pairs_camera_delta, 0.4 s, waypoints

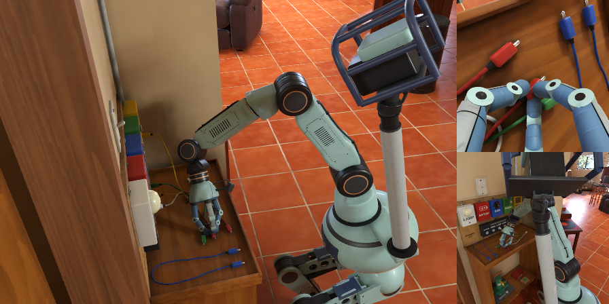R -51 238 1361, 24 97 -1, -69 17 -70, 8, tips 0 -13 147, 8 4 145, -12 9 147. Base. Camera 966, -5 -83 -55

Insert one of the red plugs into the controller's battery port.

position x=+0 y=-9 z=-6 rotation rx=+0.3 ry=-0.1 rz=+0.0 grip=-8 thumb thumb_x=+0 thumb_y=+12 thumb_z=-6 index index_x=-12 index_y=-7 index_z=-7 middle middle_x=+16 middle_y=-11 middle_z=-10
